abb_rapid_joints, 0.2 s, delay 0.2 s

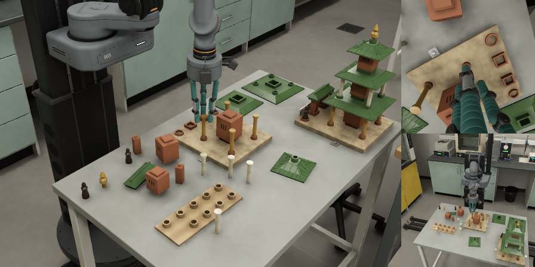R joints -37 31 33 144 -22 3 101, 422 114 104, 1 -2 -100, -96 -27 -1, 31. Torso joints 832. Camera 1225 -765 856, -56 60 -57, 73 68 0
MoveAbsJ [-36.7,30.6,33.2,143.7,-22.1,3.3,100.9], vmax, fine, tool0;
g_MoveTo 30.6;
Set_torso [831.8];

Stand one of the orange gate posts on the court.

MoveAbsJ [-26.3,18.6,24.0,145.0,-9.7,12.3,87.4], vmax, fine, tool0;
g_MoveTo 41.6;
